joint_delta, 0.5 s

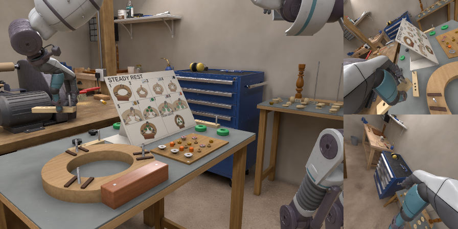R joints 113 22 -60 113 67 -115 78, 599 53 573, 0 0 -100, 100 0 0, 119, tips 21 -14 152, 30 130 154, 6 130 155. L joints 45 111 -114 56 30 72 50, 37 985 183, 1 1 -100, -95 31 -1, 28, tips 21 -30 153, 33 -81 154, 9 -75 154. Torso joints 517. Base. Camera -887 663 373, 97 -5 -24, -5 -100 0

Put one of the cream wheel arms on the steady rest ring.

L525483424501435589301485t502477494i499508498m499514494 B500500500
